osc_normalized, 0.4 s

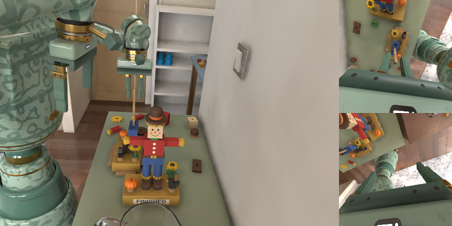R 361 -243 394, -9 0 -100, 0 -100 0, 110. L 419 50 268, 3 -14 -99, -99 -17 0, 26. Base. Camera 604 -717 635, -7 88 -48, 99 12 8

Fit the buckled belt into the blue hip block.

[0.000, 0.000, 0.000, 0.000, 0.000, 0.000, -1.00, 0.001, 0.017, 0.098, 0.000, 0.000, 0.000, 0.52, 0.000, 0.000, 0.000]
